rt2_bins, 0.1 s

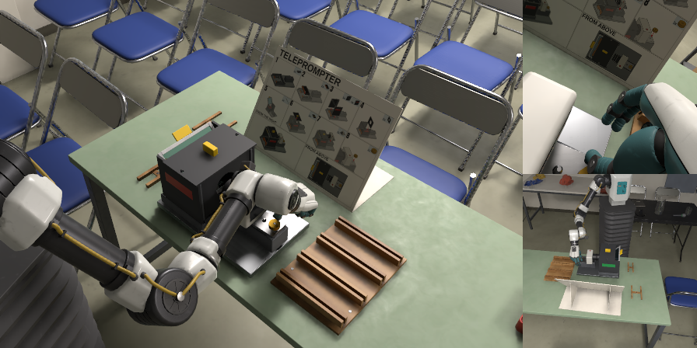R 494 -461 93, 7 20 -98, 94 -34 0, 35, tips 25 26 123, 23 76 125, 7 76 125, -10 41 66, -21 39 60. Base. Camera -333 -744 1067, 66 28 -69, 39 -92 0

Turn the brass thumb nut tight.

0 124 129 128 128 128 128 149 126 127 128 128 128 128 128 128 128 128 128 128 128 128 128 128 128 128
